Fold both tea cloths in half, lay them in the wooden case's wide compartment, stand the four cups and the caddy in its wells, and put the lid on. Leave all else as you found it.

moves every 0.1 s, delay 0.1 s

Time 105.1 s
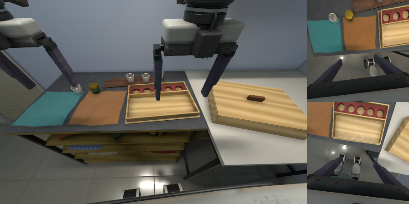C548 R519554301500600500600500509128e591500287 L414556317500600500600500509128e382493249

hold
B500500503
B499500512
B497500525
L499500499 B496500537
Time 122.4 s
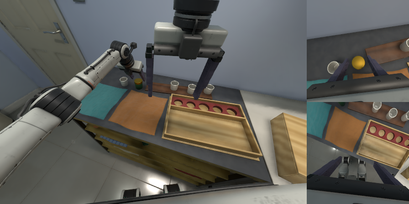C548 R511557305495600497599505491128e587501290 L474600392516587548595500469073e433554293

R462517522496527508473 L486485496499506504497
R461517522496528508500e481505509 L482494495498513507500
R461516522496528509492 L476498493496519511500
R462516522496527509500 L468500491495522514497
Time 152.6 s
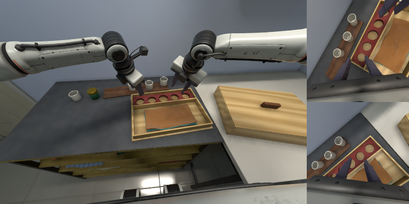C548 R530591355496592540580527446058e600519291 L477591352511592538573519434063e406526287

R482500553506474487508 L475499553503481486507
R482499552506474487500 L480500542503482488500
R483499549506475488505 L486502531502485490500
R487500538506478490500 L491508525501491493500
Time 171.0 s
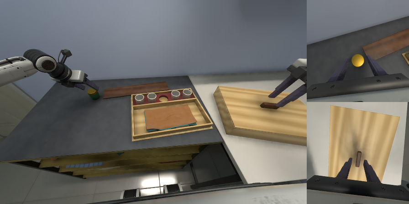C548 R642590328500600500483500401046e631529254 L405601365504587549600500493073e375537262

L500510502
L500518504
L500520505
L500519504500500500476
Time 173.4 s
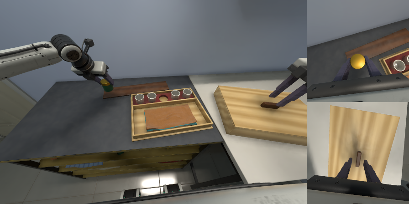C548 R642590328500600500483500401046e631529254 L437591365503587549600500493053e386531275

L562501495e536496525
L562499496
L561499496
L561500496
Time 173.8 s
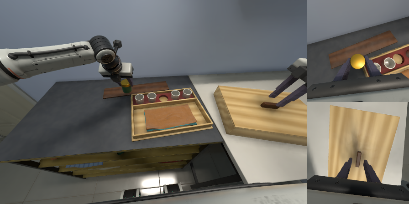C548 R642590328500600500483500401046e631529254 L464591363502587549600501495053e402529286

L562500496501500499500e548498517
L562500496e551498514
L560500496e552498510
L554501496500499500500e551502506
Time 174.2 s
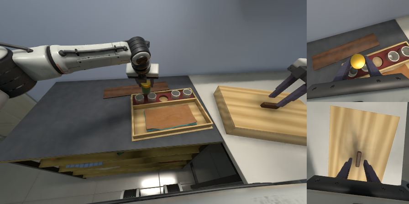C548 R642590328500600500483500401046e631529254 L492591361502587550600500495053e424529293

L546502496e544503502
L532507497
L518512499
L508509500
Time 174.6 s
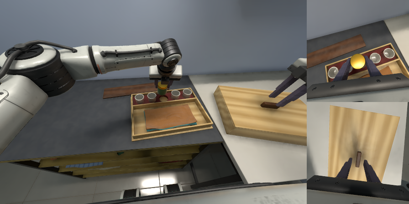C548 R642590328500600500483500401046e631529254 L513593359501587549600501496053e444531294

hold
L500500500
hold
hold
hold
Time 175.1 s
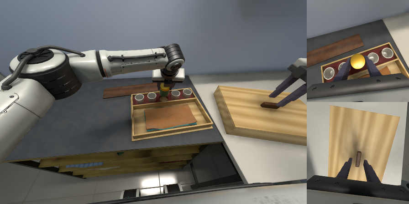C548 R642590328500600500483500401046e631529254 L514595359502587550600500496053e445531294

R501509499 L500509500
R501518499 L500518500
R501521499 L500521500
R501518499500500501463 L500518500
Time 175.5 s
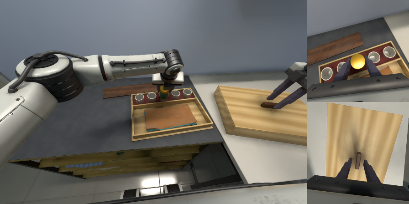C548 R642595328500600500483500401046e631530253 L514600359502587550600500496053e445534294

R501511499 L500517500
R500504500500500500500 L500515500500500500510
R500501500 L500510500500500500509
L500504500
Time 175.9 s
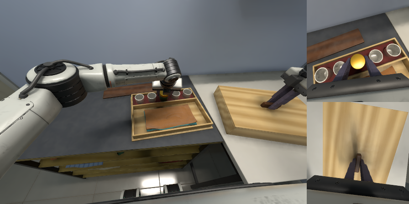C548 R642599327499600500483500401017e631532253 L514608359502587549600500496053e445538294

hold
hold
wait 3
R500489500 L500489500
R500476500e500499500 L500477500e498485500
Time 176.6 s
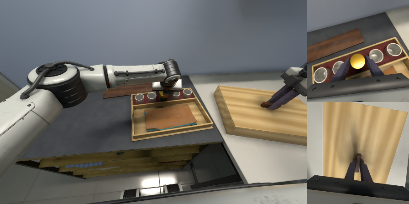C548 R642599327499600500483500401017e631532253 L514608359502587550600500496062e445539294

R499464501e498489503 L497467499e494479499
R498460500 L492464498e489478499
R491461501 L479471494
R482469501500499500500 L465481490
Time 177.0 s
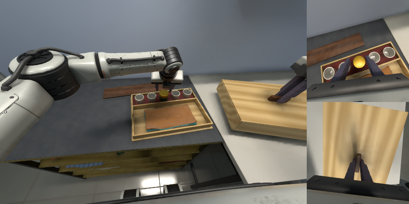C548 R642585327499600500483500401017e631528254 L512595359502587550600500496062e443531294

R466481502500497500500 L454489487
R454493503500496500500 L447493485
R448499503500496500500 L445495484e445495487
R447499503500496501500 L445496484e446494482
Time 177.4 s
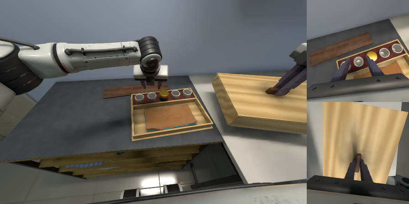C548 R628576328500600500486500401017e630526255 L494589353502587550600500496062e422527293

R446499503500495501500 L445496483e447498478
R446500503500495501500 L444496484e449500474
R447499503500496501500 L444496484e452499470
R447499503499496501500 L445496484e456499467
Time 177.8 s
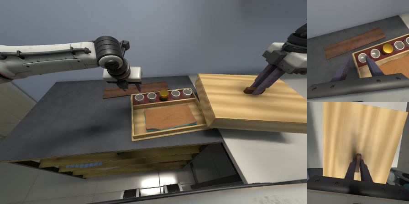C548 R605577330500600500493500400017e628524260 L469586346502586550600500496062e398526283

R447499503500496500500 L448495485
R447500503500496500500e484488521 L453496486
R447500503500495501500e481487523 L464497489
R448499503500495501500e478487524 L476498493
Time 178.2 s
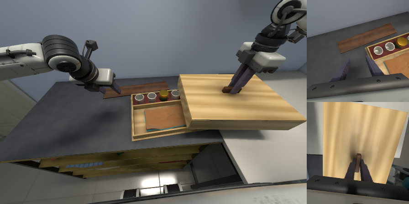C548 R581577331500600500498500400017e621519269 L446584340502587550600500496062e380526268

R448499504500496501500 L488499497
R447499504500496501500
R447499503500496500500
R447499503500496500500 L500500500
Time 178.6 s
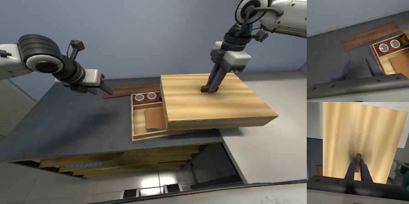C548 R557576333500600499505499400017e610514280 L439584338502587550600500496062e376527262

R447500503501496501500
R448499503501495501500e465492520
R451499503500496501500e463492518
R456500503500497500500
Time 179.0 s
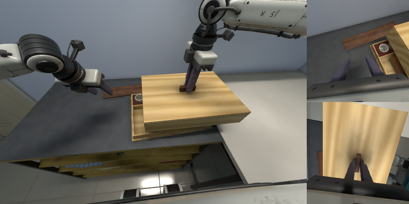C548 R531577335500600499513500401017e591510293 L439584338502587550600501496062e376527263

R468507502501497500500
R481513501
R492517501500499501500
R498518501
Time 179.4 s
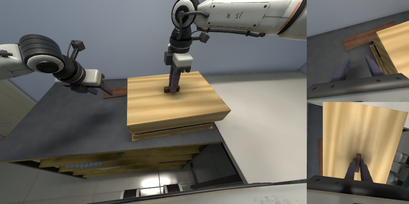C548 R519580335500600500515500401017e583511296 L439584338502587550600500496062e376527263

R500511500
hold
R500499500
hold
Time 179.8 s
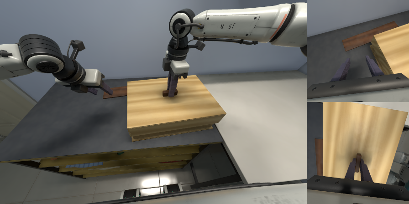C548 R518585336499600500516500401017e583513297 L439584338502587550600500496062e376527263

R500501500
R499506500
R499512500
R499515500
R500516500
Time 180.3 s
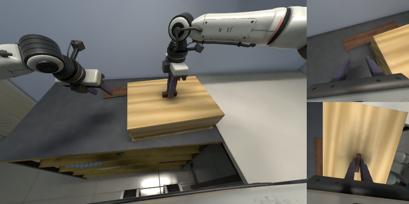C548 R518588336499600500516500401017e583514298 L439584338502587550600500496062e376527263

R500515500
R500515499
R500515500
R500514500
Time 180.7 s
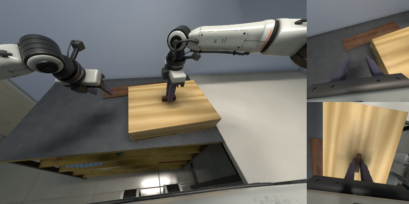C548 R518595336499600500516500401017e583518299 L439584338502587550600500496062e376527262

R500508500
hold
hold
R500504499499500500533
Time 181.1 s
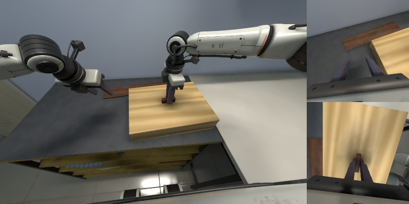C548 R518597336499600500516500401017e583519300 L439584338502587550600500496062e376527263

R500503499
R500502499
hold
R500501500
R500498500
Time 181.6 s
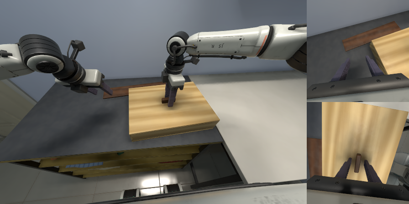C548 R518598336499600499516499401050e583519299 L439584338502587550600500496062e376527262

R500487500e500490497
R500474500
R503464496
R508460491500500500514
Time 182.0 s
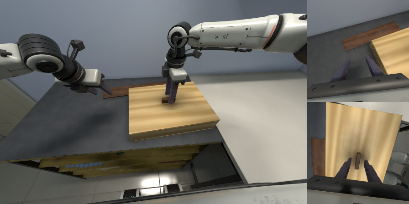C548 R518590336499600499516499401050e583516298 L439584338502587550600500496062e376527263

R518463481
R527469472500500500520
R525478474
R518486481
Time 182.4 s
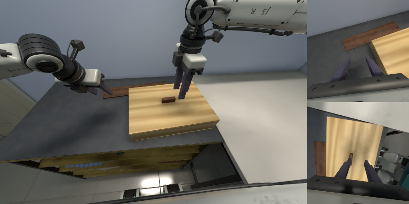C548 R527575326499600500516500401063e592509292 L439583338502587550600500496062e376527263

R509494490
hold
R500500500
R500500500
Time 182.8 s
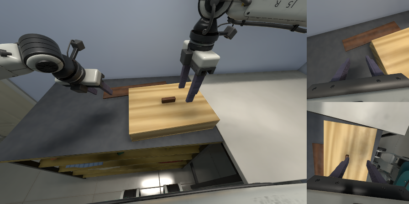C548 R530572323499600500516500401070e597508288 L439584338502587550600500496062e376527262

hold
hold
hold
hold
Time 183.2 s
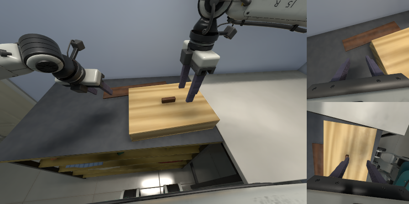C548 R530572323499600499516499401070e597508288 L439584338502587550600500496062e376527262

hold
hold
hold
hold
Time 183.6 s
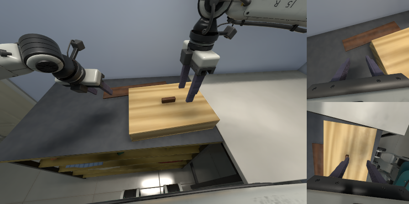C548 R530572323499600499516499401070e597508288 L439584338502587550600500496062e376527263

done
